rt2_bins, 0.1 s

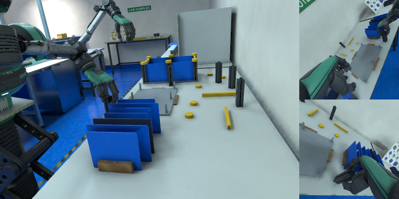R 455 111 904, 0 1 -100, 95 -32 0, 36, tips 15 22 124, 24 72 125, 6 72 126, -10 40 66, -21 39 59. L 412 511 1099, 0 0 -100, -87 50 -1, 42, tips 15 -19 124, 21 -75 125, 4 -76 125, -12 -76 122, -27 -78 109. Base. Camera 815 -606 1184, -24 90 -35, 97 22 -10

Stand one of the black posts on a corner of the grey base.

0 128 128 127 128 128 128 160 128 128 128 128 128 128 128 128 128 128 128 128 128 128 128 128 128 128 128 128 128 144 128 128 128 128 128 128 128 128 128 128 128 128 128 128 128 128 128 128
